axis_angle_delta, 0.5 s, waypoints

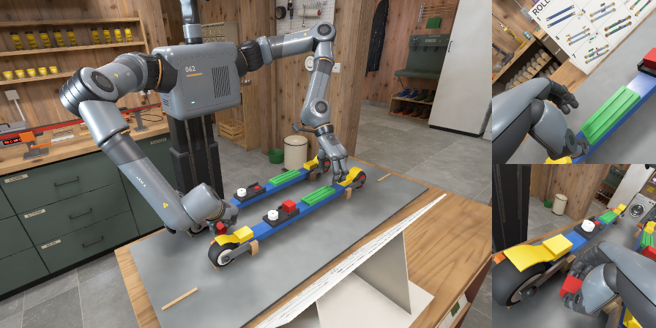R 419 -182 44, -25 -7 -97, -30 95 0, 23, tips 16 29 123, 25 68 124, 6 68 124, -13 40 64. L 524 202 125, -1 1 -100, -98 19 1, 55, tips 16 -12 123, 27 -83 125, 6 -83 124, -13 -40 62. Base. Camera 1001 -462 576, -74 50 -45, 59 81 -6

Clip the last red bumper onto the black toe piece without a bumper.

right position: -1.0 3.2 6.5; rotation: -0.12 -0.10 -0.99 2.7; gripper: 0.8; thumb: 0.5 3.4 -1.4; index: -0.2 -2.0 -0.6; middle: 0.0 -1.9 -0.8; ring: 0.0 0.1 -0.5
left position: 0.1 6.9 1.5; rotation: -0.03 -0.03 -1.00 13.6; gripper: 5.4; thumb: 0.0 0.0 0.0; index: 0.0 0.1 0.0; middle: 0.0 0.1 0.0; ring: 0.0 0.0 0.4
base: 0.0 0.0 0.0
